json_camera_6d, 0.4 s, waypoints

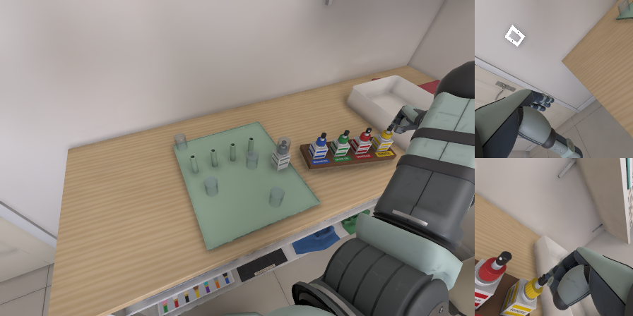R 506 -104 718, -1 35 94, 21 -92 34, 0, tips 18 37 68, 14 42 105, 5 37 62, -8 34 56. L -494 199 352, 0 66 75, 54 63 -56, 81, tips 13 10 103, 18 -89 104, 3 -89 105, -11 -90 102. Base. Head -33 48. Camera 600, 0 -66 -75
{"right": {"position": [0.506, -0.104, 0.718], "rotation": [-0.977, -0.202, 0.066, 0.213, -0.916, 0.341], "gripper": 0.000, "thumb": [0.018, 0.037, 0.068], "index": [0.014, 0.042, 0.105], "middle": [0.005, 0.037, 0.062], "ring": [-0.008, 0.034, 0.056]}, "left": {"position": [-0.494, 0.199, 0.352], "rotation": [0.840, -0.406, 0.360, 0.543, 0.628, -0.558], "gripper": 0.081, "thumb": [0.013, 0.010, 0.103], "index": [0.018, -0.089, 0.104], "middle": [0.003, -0.089, 0.105], "ring": [-0.011, -0.090, 0.102]}, "base": [0.000, 0.000, 0.000], "head": [-0.574, 0.845]}

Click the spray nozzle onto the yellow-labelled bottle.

{"right": {"position": [0.507, -0.093, 0.723], "rotation": [-0.976, -0.209, 0.068, 0.219, -0.907, 0.360], "gripper": 0.000, "thumb": [0.018, 0.037, 0.067], "index": [0.015, 0.037, 0.103], "middle": [0.005, 0.036, 0.063], "ring": [-0.009, 0.034, 0.056]}, "left": {"position": [-0.493, 0.198, 0.353], "rotation": [0.840, -0.405, 0.362, 0.543, 0.627, -0.558], "gripper": 0.081, "thumb": [0.013, 0.010, 0.103], "index": [0.018, -0.089, 0.104], "middle": [0.003, -0.089, 0.105], "ring": [-0.011, -0.090, 0.102]}, "base": [0.000, 0.000, 0.000], "head": [-0.574, 0.845]}
